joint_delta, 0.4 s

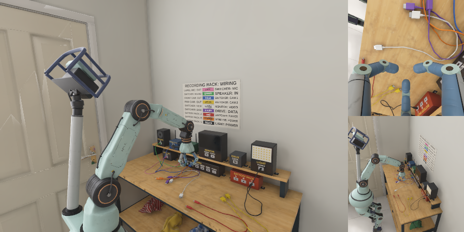R joints 6 16 93 1 61 -2, 481 -52 151, 0 0 -100, 100 -9 0, 34, tips 0 -25 132, 21 12 133, -22 12 133. Torso joints 233. Base. Camera -327 -722 628, 72 68 -15, 68 -73 -5

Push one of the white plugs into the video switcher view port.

R456601411492487547501i500500500m500500500
